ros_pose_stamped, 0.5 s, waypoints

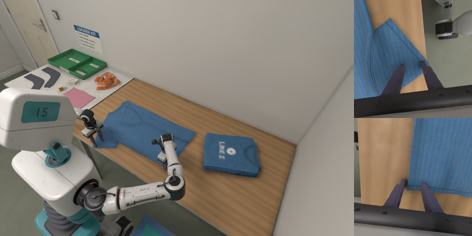R 492 -256 18, 1 0 -100, 100 3 1, 44. L 370 245 17, 1 0 -100, -100 -3 -1, 47. Base. Camera -64 -680 1129, 60 39 -70, 56 -83 2
right_pose: {position: {x: 0.4917, y: -0.2565, z: 0.0178}, orientation: {x: 0.698, y: 0.716, z: 0.003, w: 0.001}}
right_gripper: {position: 0.0445}
left_pose: {position: {x: 0.3695, y: 0.2445, z: 0.0171}, orientation: {x: -0.717, y: 0.697, z: -0.002, w: 0.003}}
left_gripper: {position: 0.0474}
base: {forward: 0.0000, left: 0.0000, turn_left: 0.000}

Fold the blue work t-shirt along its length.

right_pose: {position: {x: 0.4940, y: -0.2573, z: 0.0113}, orientation: {x: 0.698, y: 0.717, z: 0.002, w: 0.000}}
left_pose: {position: {x: 0.3703, y: 0.2453, z: 0.0128}, orientation: {x: -0.717, y: 0.697, z: 0.000, w: 0.003}}
